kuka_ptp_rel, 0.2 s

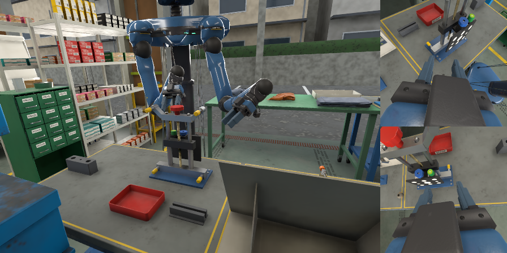R joints -47 8 133 -39 -109 41, 446 -14 1007, 69 -13 -71, -26 -96 -8, 60. L joints 26 21 99 57 -111 -70, 557 254 961, 30 -73 -62, -93 -36 -3, 44. Torso joints 633. Base. Camera 1414 147 1231, -95 -6 -31, -5 100 -4

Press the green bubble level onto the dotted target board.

R: PTP_REL {A1 -1.53, A2 -2.31, A3 3.81, A4 -1.34, A5 0.00, A6 -0.43}
R: GRIP(60.7)
L: PTP_REL {A1 -0.01, A2 0.07, A3 -0.20, A4 -0.03, A5 0.05, A6 -0.07}
